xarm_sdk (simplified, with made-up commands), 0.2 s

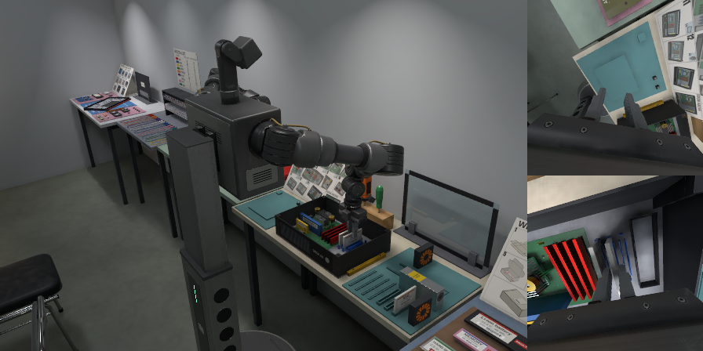R 461 -152 75, 0 0 -100, 2 -100 0, 13. L 372 374 232, 0 0 -100, 80 -61 0, 33. Base. Camera -601 -1277 1054, 46 78 -42, 84 -53 -7
right.set_servo_cartesian([461.1, -151.9, 75.0, 179.8, 0.0, 1.4])
right.set_gripper_position(103)
left.set_servo_cartesian([372.4, 373.5, 231.9, 179.9, -0.1, 52.8])
left.set_gripper_position(259)
base.move(0.0, 0.0, 0.0)

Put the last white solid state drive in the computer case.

right.set_servo_cartesian([459.4, -156.8, 116.9, 179.7, 0.0, 1.4])
right.set_gripper_position(173)
left.set_servo_cartesian([372.2, 373.5, 232.0, 179.9, -0.2, 52.8])
